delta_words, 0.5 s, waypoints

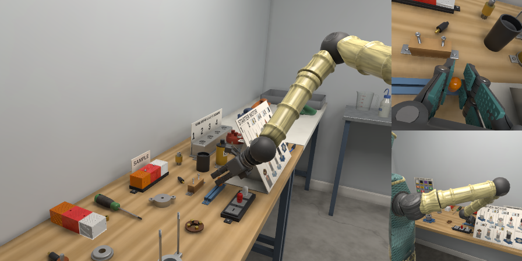R 105 526 1068, -55 68 47, 65 -1 76, 19. Camera 1435, 1 31 95, 100 -3 0

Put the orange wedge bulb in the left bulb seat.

R up 23 near 4 close 10
